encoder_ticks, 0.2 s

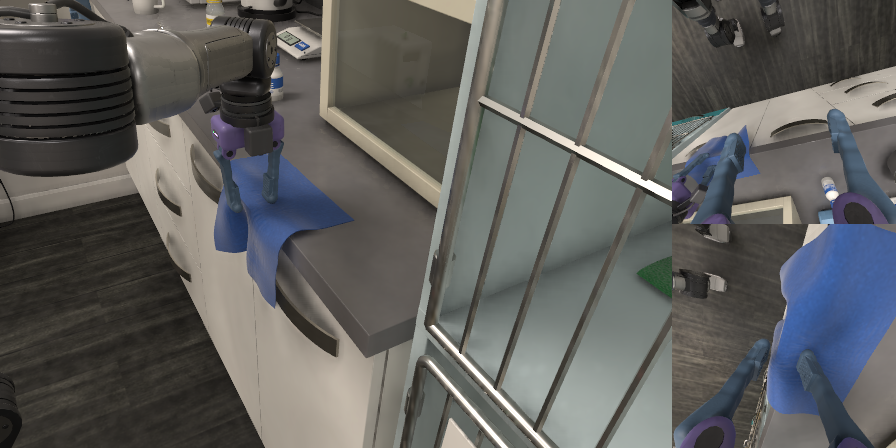R joints 89 22 -100 72 -88 79 -40, 582 -138 917, 1 0 -100, 100 1 1, 36. L joints 94 37 -79 108 98 -102 73, 438 151 1076, 0 0 -100, 0 100 0, 100. Torso joints 256. Camera 350 -750 1322, 43 70 -57, 87 -49 5
3057,2300,910,2870,1044,2952,1589,36,3121,2469,1149,3279,3159,891,2873,100,256

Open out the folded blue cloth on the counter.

3054,2300,909,2868,1045,2952,1589,36,3121,2468,1148,3278,3159,891,2872,100,256
